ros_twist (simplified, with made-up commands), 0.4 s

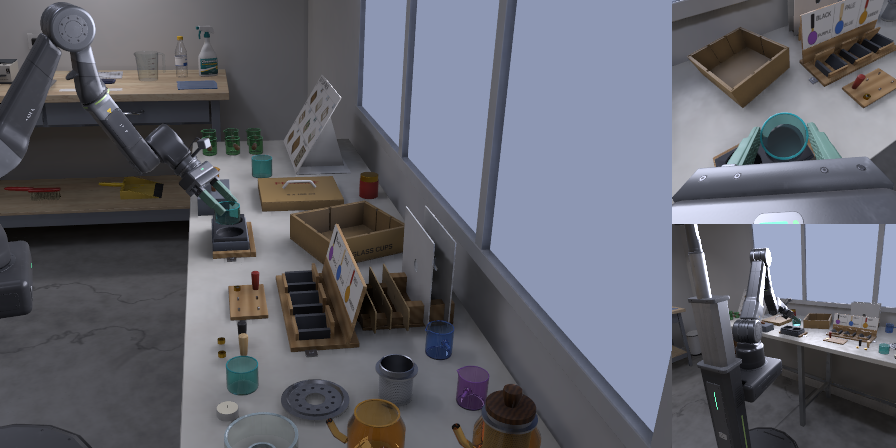R 651 -2 124, 59 -46 -66, -61 -79 0, 65. Base. Camera 265 -1734 784, 34 86 -37, 93 -36 2

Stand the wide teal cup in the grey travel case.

twist: {linear: {x: 0.012, y: 0.013, z: -0.068}, angular: {x: 0.00, y: 0.00, z: 0.00}}
gripper: {position: 0.061}
cmd_vel: {linear: {x: 0.000, y: 0.000}, angular: {z: 0.000}}
